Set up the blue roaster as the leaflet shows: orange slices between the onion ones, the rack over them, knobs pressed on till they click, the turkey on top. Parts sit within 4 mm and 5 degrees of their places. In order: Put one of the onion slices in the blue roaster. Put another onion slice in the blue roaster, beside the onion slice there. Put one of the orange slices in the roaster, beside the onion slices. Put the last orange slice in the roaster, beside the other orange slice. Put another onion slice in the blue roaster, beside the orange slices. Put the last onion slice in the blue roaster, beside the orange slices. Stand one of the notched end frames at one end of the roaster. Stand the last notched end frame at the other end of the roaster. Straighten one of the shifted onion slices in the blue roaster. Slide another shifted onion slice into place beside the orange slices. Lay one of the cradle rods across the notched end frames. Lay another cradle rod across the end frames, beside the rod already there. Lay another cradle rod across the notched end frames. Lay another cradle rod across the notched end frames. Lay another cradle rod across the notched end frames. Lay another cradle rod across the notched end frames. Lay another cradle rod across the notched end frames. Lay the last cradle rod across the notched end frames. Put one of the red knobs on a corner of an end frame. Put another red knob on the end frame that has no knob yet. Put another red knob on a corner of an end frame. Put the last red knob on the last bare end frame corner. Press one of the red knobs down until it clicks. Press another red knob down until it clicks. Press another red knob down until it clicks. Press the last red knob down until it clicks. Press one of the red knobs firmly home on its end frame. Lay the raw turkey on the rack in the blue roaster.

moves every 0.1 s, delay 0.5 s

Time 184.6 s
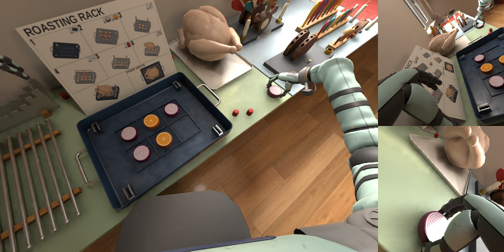C562 R599624360500600500441500581053t513507604i518572605m503572605e615586270 L402565306519598498445509417080t513507604i518414605m503415605e367554224 E494550

R500488499
R497476498500499500500i500490499
R485467492500496500500
R472464485500492500500
R461473481500489500500
R454484478500487501500
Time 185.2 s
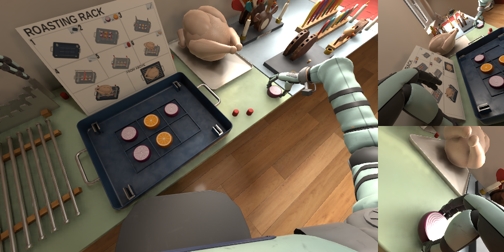C562 R599623359500600500441500581050t513509605i518571605m503571605e615586270 L402565306519598498445509417080t513507604i518414605m503415605e367554224 E494550

R451490477499486501500
R452491477499486501500e494505505
R451491476500486501500
R450490476500486501500
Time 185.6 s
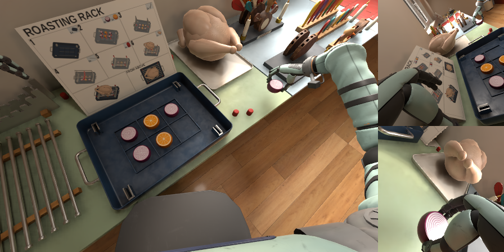C562 R590610355501600501435500576050t513509605i518571605m503571605e619581269 L402565306519598498445509417080t513507604i518414605m503415605e367554224 E494550

R451490476500486501500
R452490477500486501500e486504516
R451490477499486501500e483505519
R451491477499486501500e481503521
